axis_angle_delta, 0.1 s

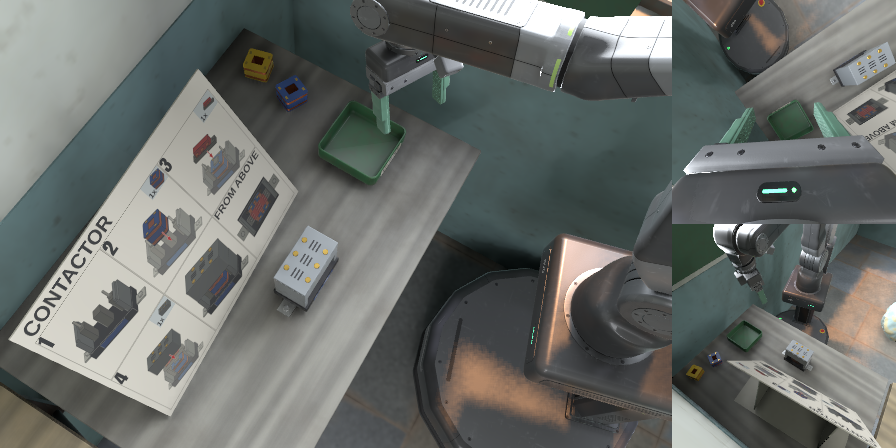R 477 -130 242, -20 18 -96, 67 74 0, 85. Camera 480 356 982, 7 -36 -93, -96 -27 4

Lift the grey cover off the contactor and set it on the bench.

position: 1.4 3.2 -0.5; rotation: 0.30 0.21 -0.93 9.2
